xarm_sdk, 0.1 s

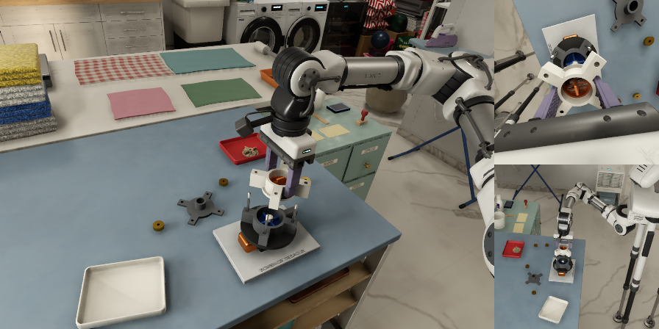R 587 169 179, -1 -1 -100, 100 5 -1, 58. Base. Camera 189 476 582, 70 -40 -60, -45 -89 7
arm.set_servo_cartesian([587.1, 169.3, 179.5, -179.6, 0.4, 93.1])
arm.set_gripper_position(449)
base.move(0.0, 0.0, 0.0)

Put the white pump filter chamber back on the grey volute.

arm.set_servo_cartesian([584.2, 182.6, 171.5, -179.7, 0.0, 93.0])
arm.set_gripper_position(372)
base.move(-0.1, 0.1, 0.0)
